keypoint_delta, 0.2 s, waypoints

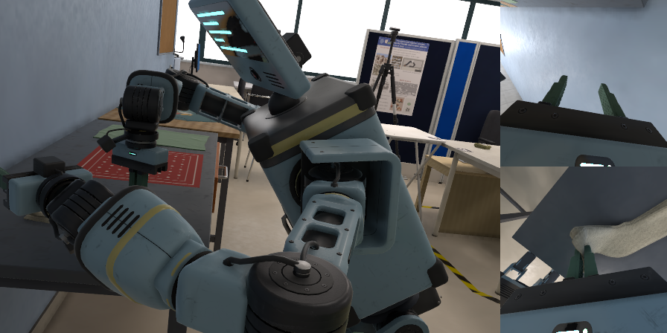R -203 342 833, 0 100 -2, -92 0 40, 5. L -344 235 635, -77 -1 63, -63 0 -77, 60. Base. Camera 618, 4 27 96, 99 -13 0

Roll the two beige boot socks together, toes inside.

R482471509497500506504500496 L500500500 B500500500
